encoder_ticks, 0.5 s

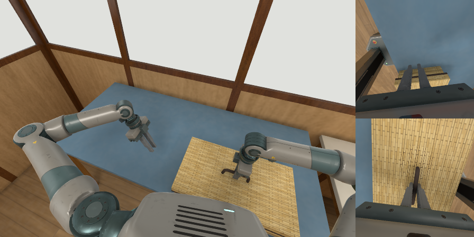R joints 94 34 -95 126 -90 86 1, 476 -116 921, 2 0 -100, -100 -1 -2, 14. L joints 78 77 -77 125 106 -75 -43, 450 317 940, 0 -42 -91, 100 2 -1, 19. Torso joints 665. Base. Camera 58 22 1658, 64 25 -72, 37 -93 1
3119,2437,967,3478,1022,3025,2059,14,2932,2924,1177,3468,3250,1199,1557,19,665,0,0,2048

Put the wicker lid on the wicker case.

3118,2436,967,3479,1021,3026,2061,34,2933,2925,1178,3469,3250,1199,1557,19,666,0,0,2048
